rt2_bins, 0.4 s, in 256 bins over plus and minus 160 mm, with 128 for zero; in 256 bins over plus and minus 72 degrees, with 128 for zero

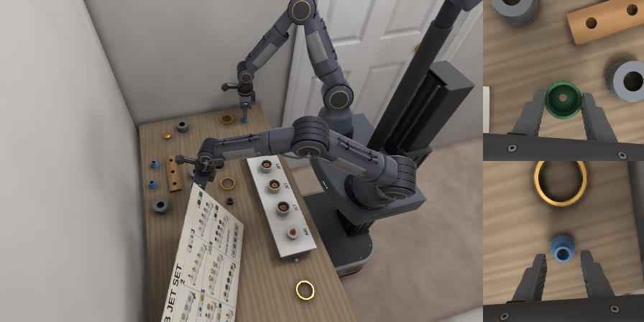R 378 -392 872, 0 0 -100, -21 -98 0, 37. L 656 -40 890, 28 -12 -95, -38 -92 0, 40. Base. Camera 648 570 1812, -16 -59 -79, -97 25 0

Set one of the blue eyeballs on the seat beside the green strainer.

0 128 128 128 128 128 128 168 68 93 154 128 128 116 186 128 128 128
